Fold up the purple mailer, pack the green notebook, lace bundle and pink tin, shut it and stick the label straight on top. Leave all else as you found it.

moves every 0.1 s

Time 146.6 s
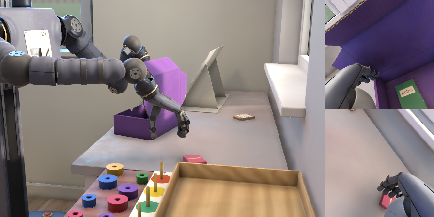C514 R505590544500600500596500530066t515506624i521587626m504587626r488588621l473589609e404539522 L495580641502600491404504529096t515511623i521395624m504395625r488394622l472398603e449582710

L517494553490480499500r500501500
L518495549490480498500
L520496542491482499500t500499501i500500501m500501500
L526498525492490506500
L533501506494499512500i500501501m500501500r500501500l500499500
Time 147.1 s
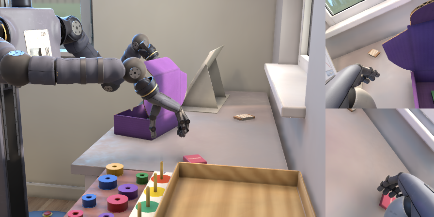C514 R504589544500600500596500530066t515506624i521587626m504587626r488588621l473589609e404539522 L507578661501597474400502500096t515510623i521395625m504396625r488395622l472398603e439582723

L541504490496505516500
L545507482498506516500m500501500
L547508489503497508500
L547509500509487500500
L548510508511483496500
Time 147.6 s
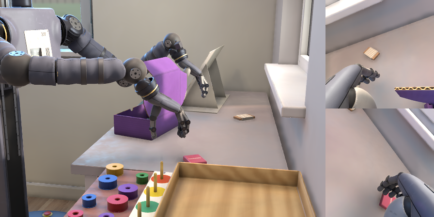C514 R505590544500600500596500529066t515506624i521587626m504587626r488588621l473589609e404539522 L532582658487597478401485493096t515510624i521397625m504397625r488396622l472397603e458574710

L550511511511481496500t500499500i500501500
L551513512512481496500
L551513512512481495500r500501500l500501501
L551512511512481495500
L548511511512483496500
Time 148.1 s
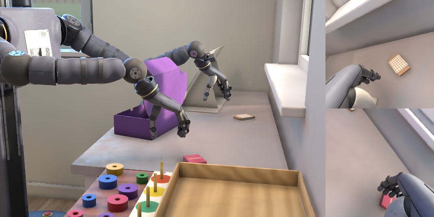C514 R505590544500600500596500530066t515506624i521587626m504587626r488588621l473589609e404539522 L560589665497600496410495457094t515509624i520402627m504397625r488397622l473398604e469564696

L530506507508490497500
hold
L500500500501499498500
hold
L500500500
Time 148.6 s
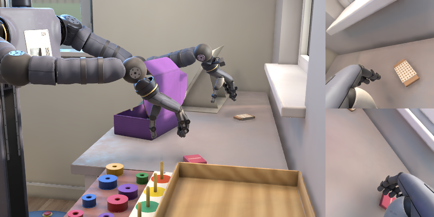C514 R504590544500600500596500530066t515506624i521587626m504587626r488588621l473589609e404539522 L565590667499600500413500451094t515509624i520402627m504397625r488397622l473399604e473560690

B501500500
B509500500
B524500500
B538500497
B544500495
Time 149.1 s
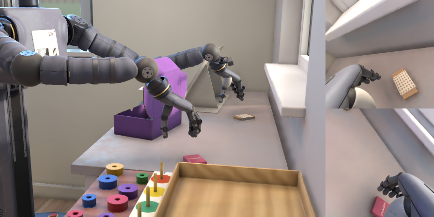C514 R516589540500600500595500530066t515506624i521587626m504587626r488588621l473589609e413539519 L575590663500600500413500451094t515509624i520402627m504397625r488397622l473399604e481560686

B541499495
B531499496
B516499498
hold
hold
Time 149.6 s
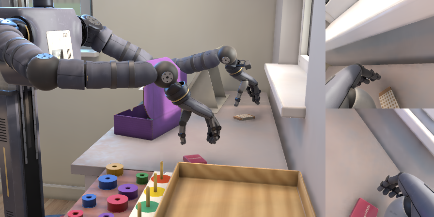C514 R525590533500600500596500529066t515506624i521587626m504587626r488588621l473589609e423539512 L587590655499600501412500452094t515509624i520402627m504397625r488397622l473399604e494560679

hold
hold
hold
R502503499
hold
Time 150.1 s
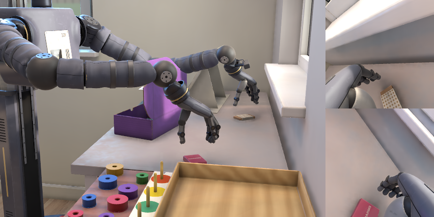C514 R525590534500600500596500529066t515506624i521587626m504587626r488588621l473589609e424539512 L586590656499600501413500452094t515509624i520402627m504397625r488397622l473399604e493560679

hold
hold
R500516498500499500500 L502516501t500499501m500501500r500501500 B500500500
R499529497 L502529502500501500500
R499528498500499501500 L501528501m500501500
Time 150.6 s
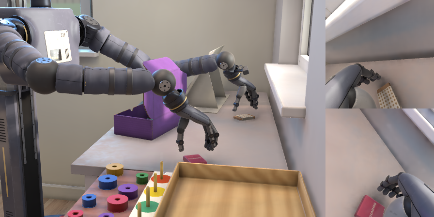C514 R525598533500600500595500530066t515506624i521587626m504587626r488588621l473589609e424542513 L586598657499600501412500452093t515508624i520402627m504397625r488398622l473399604e492562679

R500520499 L500520500
R499517500 L499517500
R499516500 L499516500
R500509500 L500510500
R500503500
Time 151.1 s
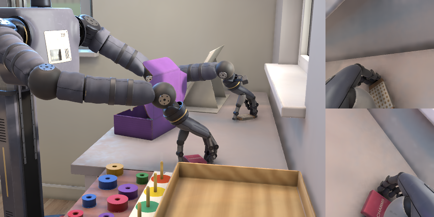C514 R525605533499600500595501531066t515506624i521587626m504587626r488588621l473589609e424546515 L586605657500600500412500452093t515508624i520402627m504398625r488398622l473399604e491564679

hold
Rt500505500i500497500m500496500r500496500l499498500 Lt500496500i501498499m500505500r500504500l500503502
Rt500513500i500489500m500488500r500488500l499490500 Lt500488500i501506499m500513500r500512500l500510504
R500500500i500489500m500488500r500488500 Lt500488500m500513500r500512500
Rt500510500i500490500m500494500r500494500 Lt500491499i500505498m500505500r500510500l500507503
Rt500498500i500499500r500495500 Lt500498500i500494499m500500501r500499500l500500501
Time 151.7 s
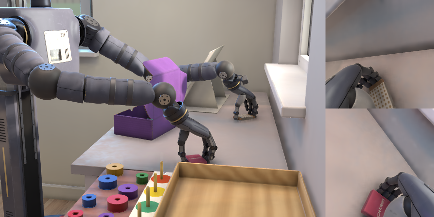C514 R525605533499600500595501531047t515515625i521578626m504577626r488577622l473579609e424546515 L586605657500600500412500452077t515500624i521408626m504408625r488408622l473409608e491564679

Rt500505499i500498499m500498499r500499500l500496500 Lt500491501i500497501m500501500r499500500
Rt500511499i500495499m500497499 Lt499486502i500501502m500504500r500501500
Rt501516498i500493499m500496499r500499500 Lt499486501i499505501m500506499
Lt499487500i500505500m500508499
Rt500515498i500491499m500494499l500497500 Lr501503500
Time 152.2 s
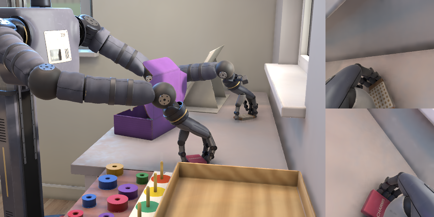C514 R525605533499600500595501531046t516516624i521577625m504577625r487577622l473575609e424546515 L586605657500600500412500452076t516497625i521405626m504406625r487407621l473409609e491564679

hold
Lt498487500m501507500
Lr500503500
hold
Re499506502
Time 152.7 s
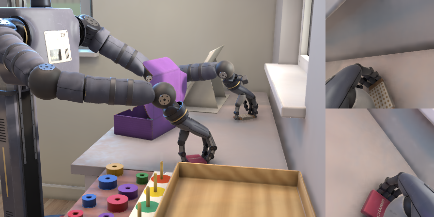C514 R525605533499600500595501531046t515516625i521577625m504576626r487576622l473572609e424546515 L586605657500600500412500452076t515497625i521406626m504406625r488407621l473409609e491564679

Re498512504
Re499517507
Re498518508
Re498517509
R500500501e499516510
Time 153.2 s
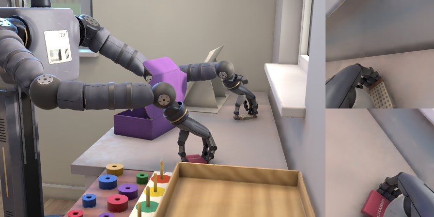C514 R525605533499600500595501531046t515516625i521577625m504576626r487576622l473572609e423555519 L586605657500600500412500452076t515497625i521406626m504406625r488407621l473409609e491564679

Re499515510
hold
hold
hold
R498487500 L499487499
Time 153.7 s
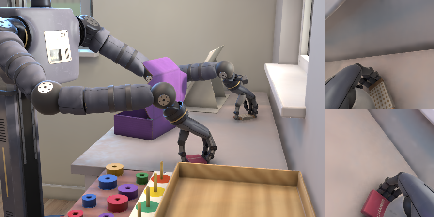C514 R525605533499600500595501531046t515516625i521577625m504576626r487576622l473572609e423558522 L586605657500600500412500452076t515497625i521406626m504406625r488407621l473409609e491564679

R494475500500501500500 L495475499499501500500
R479476503500510499500 L482472500498509504500
R462486507500519500500 L467477501498519509500
R450494509501524500500 L457480500498525511500
R446496510501526500500 L453482500497527512500i499503501r500503501
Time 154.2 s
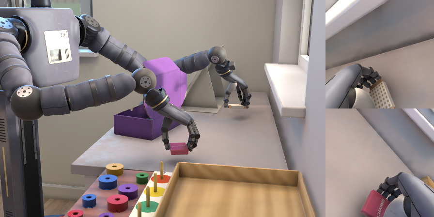C514 R510596536500600500600500507046t515515625i521577625m504576626r487576622l473572609e410561512 L573593657489599499404489475076t515497625i521406626m504406625r488408621l473409609e488567689

R444496511500526500500 L451484500497528513500e491501530
R445496511500526500500 L451485502497527513500
R446499512500527501500 L451487506498523509500
R446503514500528501500 L450489511498518504500
R447508516500528501500 L450492516499514501500
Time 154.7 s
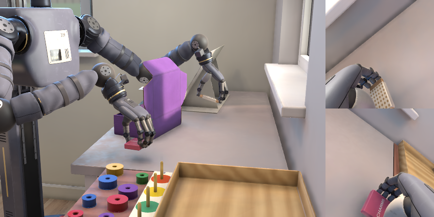C514 R480595542501600500590499457046t515515625i521577625m504576626r487576622l473572609e392569509 L546585659474596504405474519076t515497625i521405626m504406625r487409622l473409609e480569706

R451510516501527501500 L450494520499512499500e470500544
R470507510501518501500 L451495519499512498500e468493548
R490503504 L453495517499511496500
L460497510496507489500
L466499503493504482500
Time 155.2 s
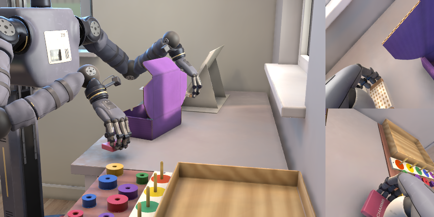C514 R466598546501600501576500435046t515515625i521577625m504576626r487576622l473572609e387574512 L521582668485599505409484538076t514497625i521405626m504406625r487410622l473409609e460569728

L471500496490501475500
R499499500 L477500493489499473500
L486499496493499483500
hold
hold
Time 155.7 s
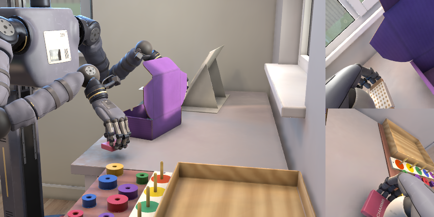C514 R466598546500600501576500435046t515515625i521577625m504576626r487576622l473572609e388574512 L512582666520598492410521538076t514497625i521405626m504406625r487410622l473409609e433580730

hold
hold
R499495500e500496501 L499495500e500497497
R500488500e500489501 L500488499e500490497
R501480500e501482501 L500481500e501482499
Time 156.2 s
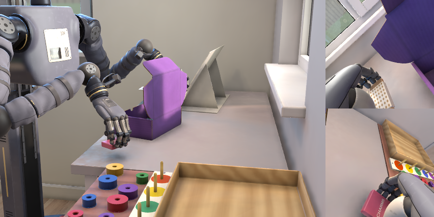C514 R466596546500600501576500435046t515515625i521577625m504576626r487576622l473572609e388572512 L512579665519598492410521538076t514497625i521405626m504406625r487410622l473409609e434578729

R500475500e503479500 L500475500e503478501
R499474500e503478500 L500474500e504478501
R499478500e501480500 L500479500e501479500
R500481500e500480500 L500481500t501487500i501504500e499480500
R500481500t499515497i499492499r501498499e500480500 L500481500e499480500
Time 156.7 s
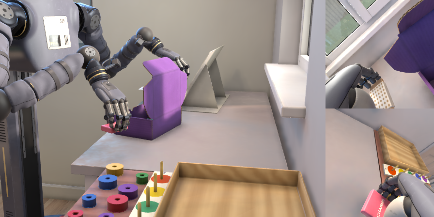C514 R466583546500600501576500435046t515515625i521577625m504576626r487576622l473572609e388561512 L512567665519598492410520538076t515497625i521405626m504406625r487410622l473409609e435566729

R500481500e500480500 L500481500e499480500
R500484500e498481501 L499484500e496482499
R500492500e498487501 L499491500e495488499
L500498500e497496500
hold
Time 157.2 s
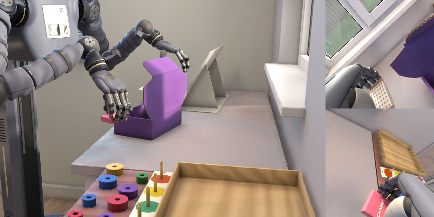C514 R466577546500600501576500435046t515515624i521577625m504576626r488576621l473572609e388553512 L512561665519598492410521538076t515497625i521405626m504406625r488410622l473409609e434559729

hold
hold
hold
B494500507
Lt499487500m499508499r501500499 B481500521
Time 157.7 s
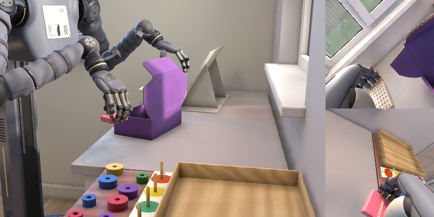C514 R466577547500600501576501436046t515515624i521577625m504576626r488576621l473572609e388553513 L512561666519598492410520537076t515497625i521405626m504406625r488410622l473409609e432559730

L498499502 B465499539
L495498505500499499500 B454498553
R496496504 B449497558
R499498501499500500500 B451497555
B459498544
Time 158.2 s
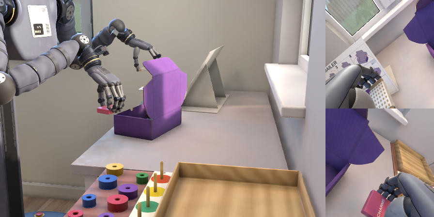C514 R458576574500600500587500451046t515515624i521577625m504576626r488576621l473572609e388553525 L479560701521598496404521519076t515497625i521405626m503406625r488410621l473409609e390559746

R502502497 B474499527
L503500497 B490500510
R502502498t501515498m501495499r499499500 L504501497
R503502498
hold
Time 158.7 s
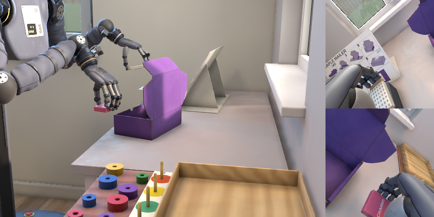C514 R455577580500600500590500455046t515515624i521577625m504576626r487576621l473572609e387553528 L471561707520598497403521514076t515497625i521405626m503406625r488410621l473409609e379559749

hold
hold
hold
hold
hold
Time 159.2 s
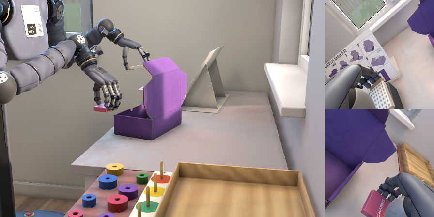C514 R455577580500600500590500456046t515515624i521577625m504576626r487576621l473572609e387553528 L471561707520598497403521514076t515497625i521405626m503406625r488410621l473409609e379559749

hold
L505505478500503501500
L512511455501505503500
L515512447502506504500t499487500i500505501m501508500r499501501
L515511447501506504500
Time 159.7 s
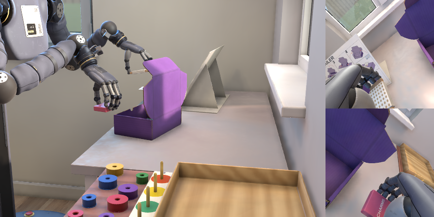C514 R455577580500600500590500456046t515515624i521577625m504576626r487576621l473572609e387553528 L474564692516599498404517520076t515497625i521405626m504406625r488410621l473409609e392561746

L515509447500506504500e542514466
L515507447501506503500e541513461
L516505447501506503500e539509459
L517504447501506503500
L516506448500506503500
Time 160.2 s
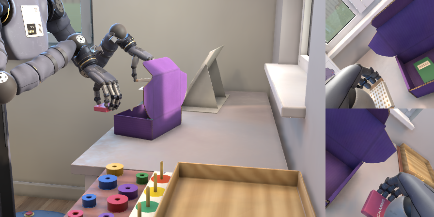C514 R455577580500600500590500456046t515515624i521577625m504576626r487576621l473572609e387553528 L483568663509600499405509531076t515497625i521405626m504406625r487410622l473409609e415566725

L513510449500506503500
L509517451501506503500
L506523452501507504500
L504527453500507504500
L503526457500506503500
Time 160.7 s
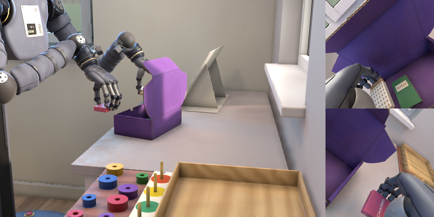C514 R455577580500600500590500456046t515515624i521577625m504576626r487576621l473572609e387553528 L488579635502600500410502543076t515497625i521405626m504406625r487410622l473409609e424568704

L501517474
L500505492500501500500
hold
L500500502
L501502500
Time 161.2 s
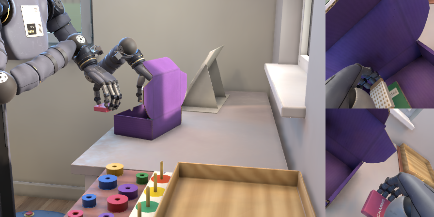C514 R454577580500600500590500456046t515515624i521577625m504576626r487576621l473572609e387553528 L488583629500600500411500546076t515497625i521405626m504406625r487410622l473409609e425568700

L506511497
L510521495
L508527497
L503528499
L500523500
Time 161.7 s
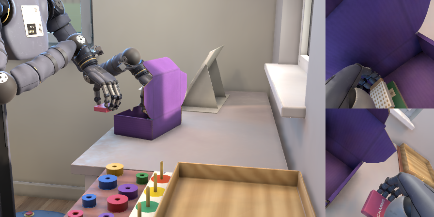C514 R455577580500600500590500456046t515515624i521577625m504576626r487576621l473572609e387553528 L492594627500600500411500546076t515497625i521405626m504406625r487410622l473409609e423569699

L499517500
L500513500
L500509500t500491501i499504501m500507500l500499500
L500505500t500497500i500501500m500502500
Lt500501500i500499500m500499500r500499500
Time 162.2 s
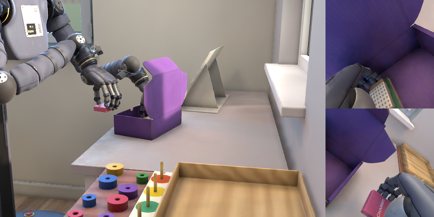C514 R454576580500600500590500456046t515515624i521577625m504576626r487576621l473572609e387553528 L492600627501600500411501546076t515497625i521405626m504406625r487411622l473409608e421570699

Lt500502500i500497500m500497500r500497500l500498499
Lt500503500i500496500m500496500r500496500l500497499
Lt500504500i500496500m500495500r500495500l500496498
Lt500507500m500496500r500490500l499493497
Lm500498500r500489500
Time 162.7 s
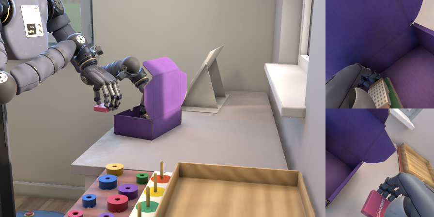C514 R454577580500600500590500456046t515515624i521577625m504576626r487576621l473572609e387553528 L492601627501600500411501546088t514503625i521400626m504400625r487404622l473405607e421570699

Li500501500r500493500
Lr500499500
Li500500499r500502500
hold
hold
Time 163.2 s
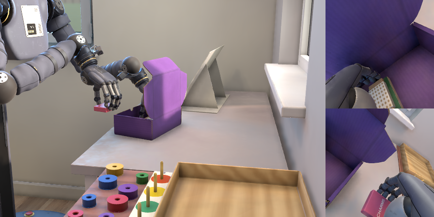C514 R454577580500600500590500456046t515515624i521577625m504576626r487576621l473572609e387553528 L492601627500600500411500546091t514507625i521401625m504400625r487399622l472400605e421570699

L500480500
L499460500i500501500m500501500r500501500
L499454504499500501500t501499500
R501500502 L500459511498500502500t501497500i500505500m500505500r500504500l500503502
R511502514 L508469524493500503500t500496500i500506500m500506500r500505500l500504502
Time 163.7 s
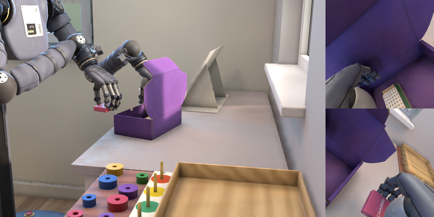C514 R455577580500600500590500456046t515515624i521577625m504576626r487576621l473572609e387553529 L491583629499600498411500546088t515505625i521403625m504401625r487400622l472401605e426567700

R521505527 L517480535489500506500t500492500i500509500m500509500r500508500l500507503
R528507536 L522485541487500507500t500489500i500506500m500512500r500512500l500509503
R531507539500501500500 L524484541486500507500t500490499i500509500m500508500r500512500l500509502
R530507538 L525483539482500510500t500490499i500513500m500512500r500512500l500508501
R529507538e528499536 L527480536478500512500t500489500i500513500m500512500r500512500l500510500
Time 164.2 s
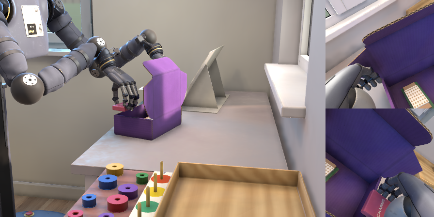C514 R469580599499600500589501455046t515515624i521577625m504576626r487576621l473572609e402557547 L502573649486595473411500546060t515491624i521417625m504416625r488417622l472414609e428563712

R530507538500500499500e527496536 L528479535476500512500t500488500i500512500m500512500r500512500l500513500
R528507536e523496535 L526481532477500511500t500489500i500510500m500510500r500511500l500512500
R517504522i501493499m499495499r501498500 L516488520486500507500t500491500i500505500m500505500r500505500l500506500
R505500507 L505495506495500502500t500498500i500503500m500504500r500503500l500503500
Lt500498500
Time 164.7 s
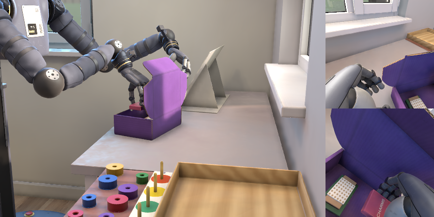C514 R481583613499600500589500455046t515515624i521577625m504576626r488576621l473572609e412555561 L513564661472578445411500546031t515477624i521431625m504430625r488430622l472428609e433558714

Lm500501500
Lt500494499i500504499m500501500l500501500
Lt500499500i500501500
L500502501t500494499i500503500m500502500
Lt500501500i500498500m500499500
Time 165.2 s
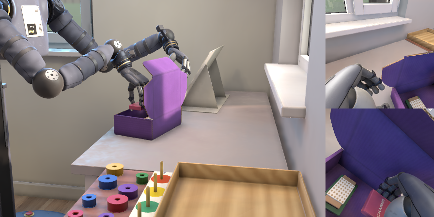C514 R480583613500600500589500455046t515515624i522577625m503576626r488576621l473572609e412555560 L512564661472579445411501546026t515474624i521433625m504432625r488431622l472429609e433558714

Lm500499500
L500500500i500498500
R500500500
hold
R503507498
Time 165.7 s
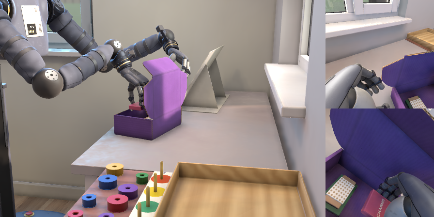C514 R480583613500600500589500455046t515515624i522577625m503576626r488576621l473572609e412555560 L512565661472579445411501546028t515474624i521432625m504432625r488431622l472429609e433558714

R508520496
R509530496
R506533497
R502530499
R501525500
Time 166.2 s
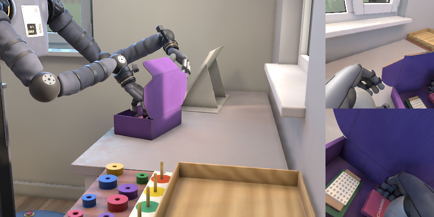C514 R484598611500600500589500455046t515515624i522577625m503576626r488576621l473572609e408559561 L512565661472579445411501546028t515475624i521432625m504432625r488431622l472429609e433558714

R500519500
R500513500e498501499 L500500500
R500508500t500508500i500496500m500498500r500499500
Rt500501500i500499500m500499500r500499500
Rt500499500i500502500m500502500r500502500l500502500
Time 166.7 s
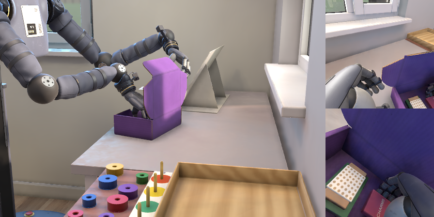C514 R484604611500600500589500455048t515514624i522577626m503577626r488576622l473572609e407560562 L512565661472579445411501546028t515475624i521432625m504432625r488431622l472429609e433558714

Rt500497500i500503500m500503500r500503500l500503500
Rt500497500i500504500m500504500r500505500l500505500
Rt500494500i500506500m500506500r500507500l500510500
Rt500496500l500509500
Rt500498500
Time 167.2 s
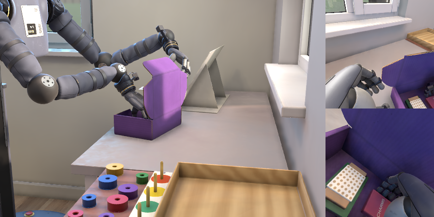C514 R484605611500600500589500455059t515509624i522584626m503583626r488584622l473582610e407560562 L512565661472579445411501546028t515475624i521432625m504432625r488431622l472429609e433558714

Rl500504500
hold
hold
Ri499500500
Rm501500500
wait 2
R499478499
R498457498501500499500t500504500i500496500m500495500r500496500l500497500
R492453491504500498500t500505500r500495500
